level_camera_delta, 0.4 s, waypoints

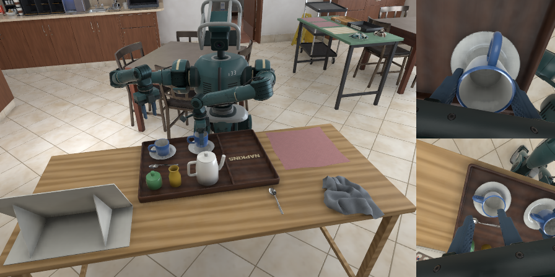R -301 637 1169, 0 100 -1, 78 0 63, 39. L -65 787 1176, 0 100 1, -10 -1 99, 72. Base. Camera 863, -2 56 83, 100 4 0

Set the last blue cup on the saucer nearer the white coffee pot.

R500500500 L499509499500500500494
